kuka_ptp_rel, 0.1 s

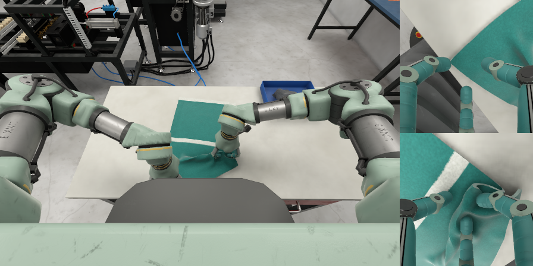R joints 74 27 -110 107 -137 83 64, 409 -100 862, 0 0 -100, -100 0 0, 35, tips 0 -29 146, 21 12 145, -21 12 145. L joints 77 28 -113 136 -148 94 85, 285 106 916, 0 0 -100, 100 0 0, 46, tips 0 31 147, 27 -16 147, -26 -15 147. Torso joints 484. Base. Head 0 57. Camera 96 0 1506, 54 0 -84, 0 -100 0

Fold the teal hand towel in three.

R: PTP_REL {A1 -0.06, A2 0.09, A3 -0.05, A4 0.13, A5 -0.12, A6 -0.02, A7 0.08}
R: GRIP(56.5)
R: SET_thumb({thumb_x 0.0, thumb_y 1.6, thumb_z -0.6})
R: SET_index({index_x 2.1, index_y 1.1, index_z 0.1})
R: SET_middle({middle_x -1.6, middle_y 1.1, middle_z 0.2})
